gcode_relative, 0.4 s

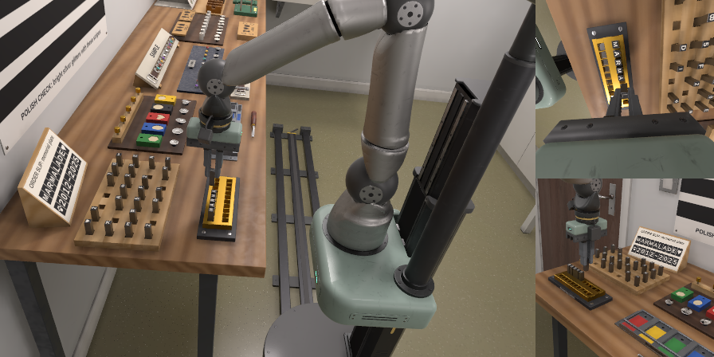R 400 -12 100, 0 0 -100, 100 -6 0, 11. Base. Camera 351 772 687, -8 -79 -60, -99 1 11

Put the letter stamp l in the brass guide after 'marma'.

G91 G1 X-5.8 Y-1.2 Z-1.9 A-0.4 B0.2 C1.9 S0.0
